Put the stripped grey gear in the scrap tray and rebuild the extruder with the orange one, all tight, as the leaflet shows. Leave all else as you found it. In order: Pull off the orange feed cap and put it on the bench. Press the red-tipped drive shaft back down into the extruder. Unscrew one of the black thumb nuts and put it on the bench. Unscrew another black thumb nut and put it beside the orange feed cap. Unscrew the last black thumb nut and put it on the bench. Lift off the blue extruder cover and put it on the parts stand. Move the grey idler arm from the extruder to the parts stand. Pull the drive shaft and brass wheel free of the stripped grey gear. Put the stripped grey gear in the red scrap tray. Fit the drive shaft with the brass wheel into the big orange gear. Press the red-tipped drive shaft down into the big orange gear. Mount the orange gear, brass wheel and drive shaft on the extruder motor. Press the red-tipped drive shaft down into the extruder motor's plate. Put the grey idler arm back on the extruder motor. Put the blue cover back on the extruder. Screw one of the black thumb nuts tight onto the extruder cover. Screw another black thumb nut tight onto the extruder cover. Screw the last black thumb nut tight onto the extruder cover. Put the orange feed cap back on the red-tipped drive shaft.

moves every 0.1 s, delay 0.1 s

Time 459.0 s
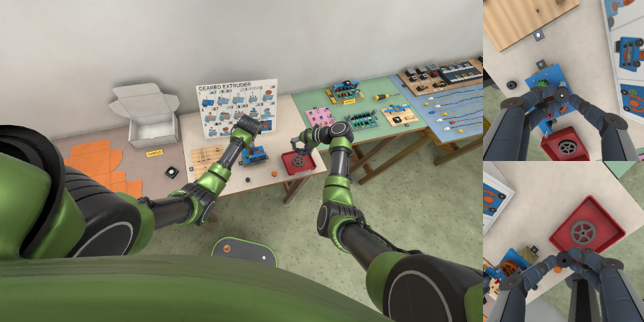C564 R566710362482598510587521456016t500482645i512515647m488516646e566647267 L510713374499600499534501594016t500517644i512479647m488490644e463651282 E513563

Lt500504500i500498499m500495500
hold
Lt500501500m500497500
hold
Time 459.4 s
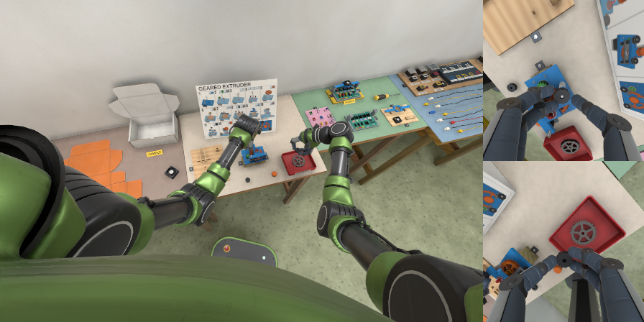C564 R566710362482598510587521456016t500482645i512515647m488516646e566647267 L510713374499600499535501594022t500521645i512477647m488486644e462651282 E513563

hold
hold
L499500499500479500500
L498499499500458500500m500499501
L498499499500441500500
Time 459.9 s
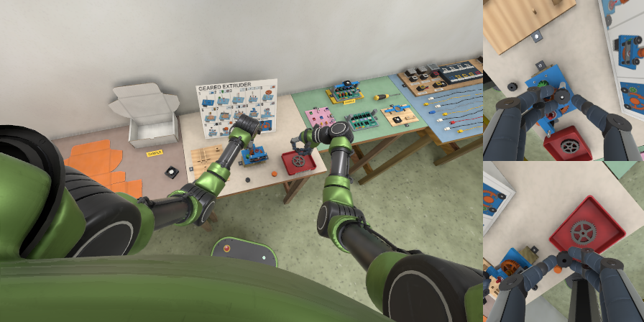C564 R566710362482598510587521456016t500482645i512515647m488516646e566647267 L510713373500600498525502597023t500521645i512477646m488485644e463651282 E513563

L499498499501434500500
L499498500501431500500
L499498500501430501500
L499499500500430501500m500501499
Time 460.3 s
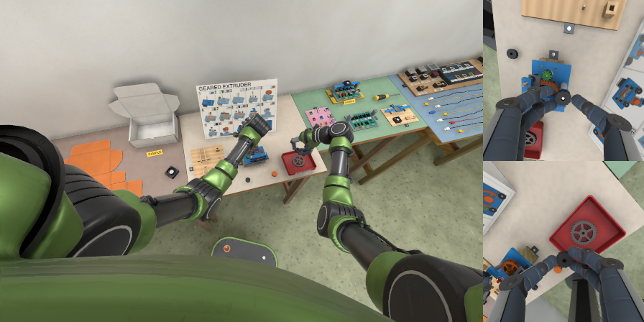C564 R566710362482598510587521456016t500482645i512515647m488516646e566647267 L509713373501600498463503593023t500521645i512477646m488484645e468648286 E513563

L499499499500430501500m500502499
L499499499500430501500
L499498498500430501500
L499498498500430501500
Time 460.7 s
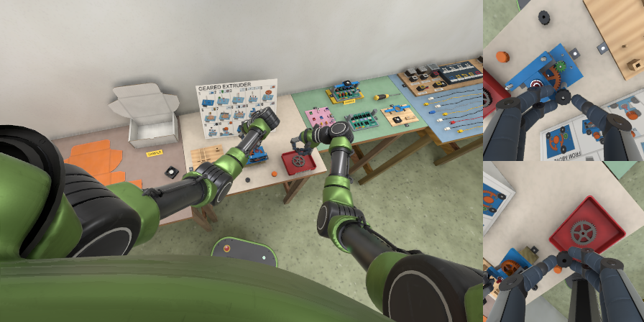C564 R566710362482598510587521456016t500482645i512515647m488516646e566647267 L509713373502600499407503538023t500521645i512477646m488485645e476641296 E513563

L498498498500430500500
L498499498500430500500
L498499498499430500500
L499498498499430500500
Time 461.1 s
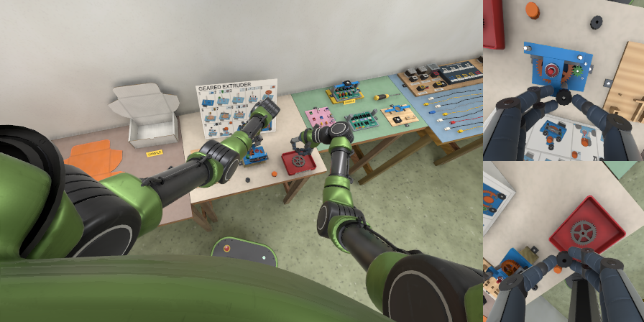C564 R566710362482598510587521456016t500482645i512515647m488516646e566647267 L509713373502600501408503460023t500521645i512477646m488485644e481630308 E513563

L499498498499430500500
L499499497499430500500
L499499497499430500500t500499500
L499500497500430500500
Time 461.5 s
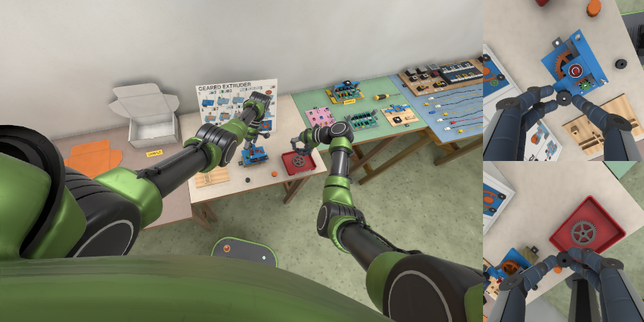C564 R566710362482598510587521456016t500482645i512515647m488516646e566647266 L510713373500600502474502403023t500521645i512477646m488485644e477624316 E513563

L499500498500433500500t500499500i500499500m500499500
L500500497499449499500
L500499497499470499500t500500499
Lt500501500
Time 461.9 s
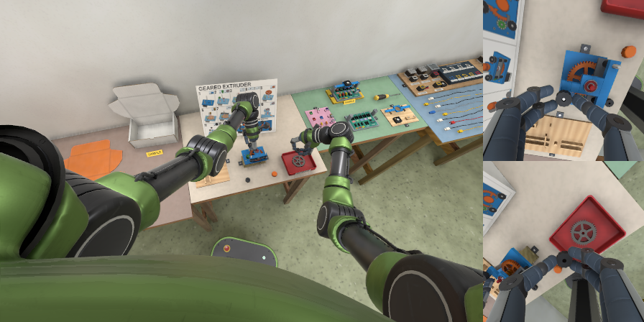C564 R566710362482598510587521456016t500482645i512515647m488516646e566647266 L510713373499600502537503407024t500521645i512477647m488484645e472632311 E513563

Lt500501500m500501500
hold
hold
hold
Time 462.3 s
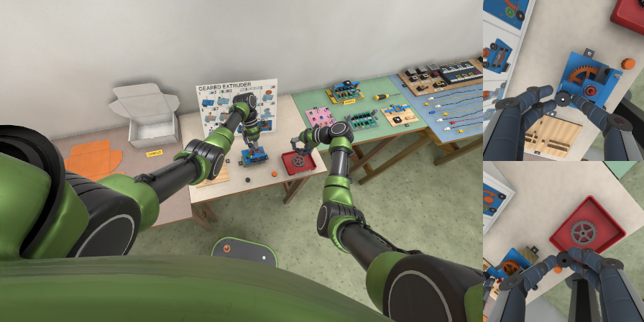C564 R566710362482598510587521456016t500482645i512515647m488516646e566647266 L510713372499600501547502412025t500522645i512476647m488483645e470633310 E513563

Lm500502499
hold
hold
L499499498m500502499
hold
Lm500503500
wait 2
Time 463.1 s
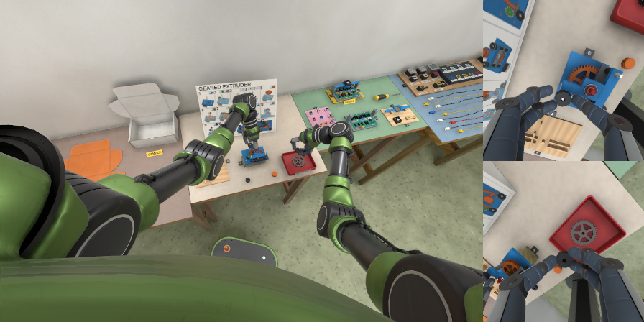C564 R566710362482598510587521456016t500482645i512515647m488516646e566647266 L510713372499600501547502412024t500522645i512476647m488484645e470633310 E513563

R492494498501493499500 L497490497500497499500
R484491497501487497500 L493483495501493498500
R475490497502481495500 L485482492501487497500
R470493496502478495500 L478487488501481496500t500501500m500496500
R467496496502477495500 L473493486500477495500i500501500m500493501
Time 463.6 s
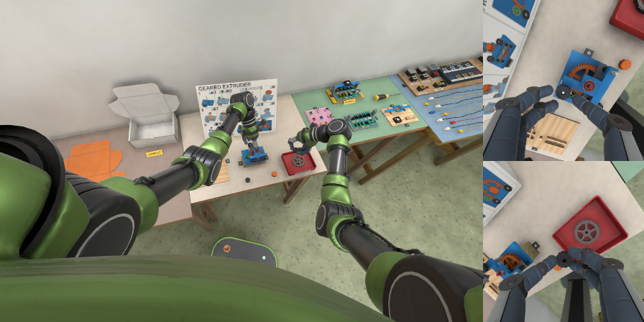C564 R562708362483598509592519466016t500482645i512515647m488516646e564647267 L508710371501600502553501415023t500522645i512476647m488486645e467637305 E513563

R466498496502477495500 L471497486500476495500t500502501m500492502
R467500496501477495500 L471499486499476495500
R467500496501477495500 L472500486499476495500
R468499496501477495500 L472500486499476495500
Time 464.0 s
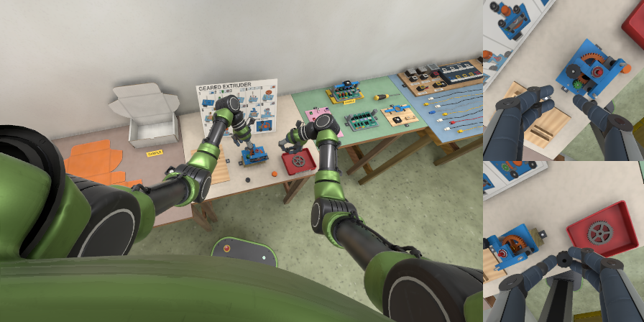C564 R550707361488599507599513495016t500482645i512515647m488516646e561646271 L498708367506600503575497434029t500523645i512477646m488478646e457647292 E513563

R467499496501477496500 L472500485499476495500m500499500
R467499495501477496500 L472499485498476494500
R467499496500477496500 L472499485498476494500
R467499496500477496500 L472499486498476494500
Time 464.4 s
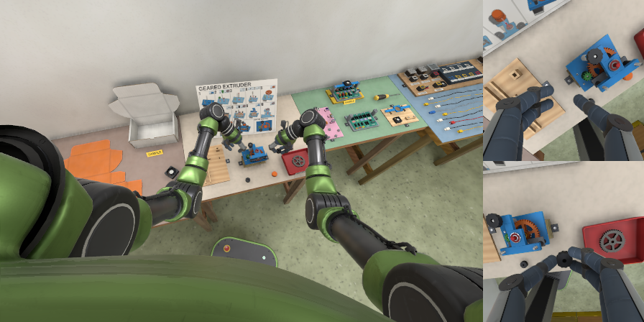C564 R540707360491599505597507521016t500482645i512515647m488516646e556644275 L489708363511599503590491458029t500524645i512477646m488478646e451652281 E513563

R467499496500477496500 L472500486498476495500
R467499496500477496500 L472500486497476495500
R467499496500477496500 L472500486497476495500
R468499495499477496500 L472499485497476494500
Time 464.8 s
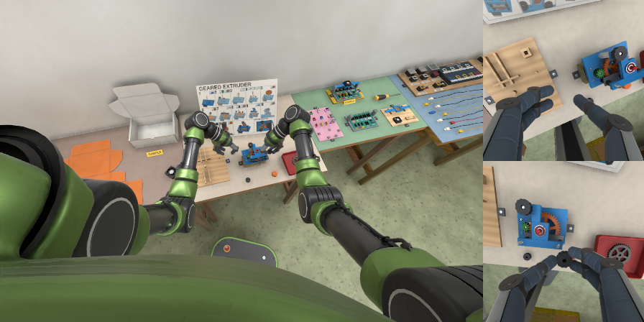C564 R530707359495600504590503543016t500482645i512515647m488516646e552641279 L481708359516599504597485481029t500524645i512477646m488477646e448655273 E513563

R468499495499477496500 L472500485497476494500
R468499495499477496500 L473500486496477494500
R468501495499477496500 L476500487496479495500
R471505496499481497500 L484499491497485497500
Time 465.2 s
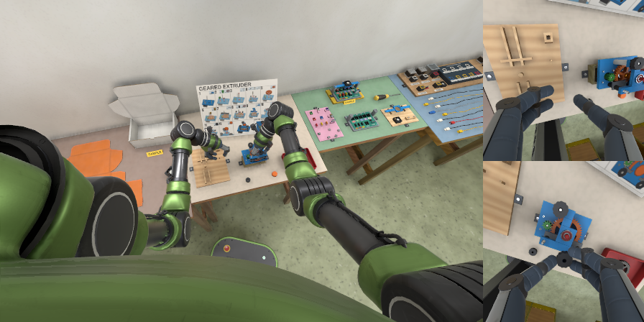C564 R518707358499600502573499568016t500482645i512515647m488516646e544636285 L471708354522597505597477512029t500524645i512477646m488477646e446657262 E513563

R476509497499485498500 L492499494
R485508497
hold
R499501499500499500500
